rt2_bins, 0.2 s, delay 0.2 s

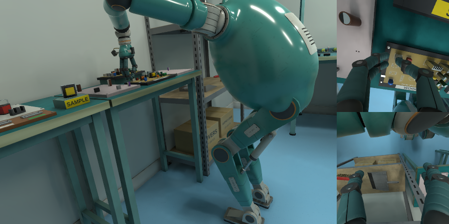R 219 -283 1035, 1 -1 -100, 0 100 -1, 126, tips 0 -75 146, 12 74 147, -12 74 147. L 464 323 843, 0 -2 -100, 22 -98 2, 13, tips 0 14 144, 12 -16 146, -12 -17 147. Base. Camera -321 1001 949, 62 -73 -29, -78 -61 -12

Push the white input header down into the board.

0 128 128 128 128 128 128 0 128 128 128 128 128 128 128 128 128 126 133 138 129 127 135 246 128 121 126 128 133 127 128 132 127 128 128 128
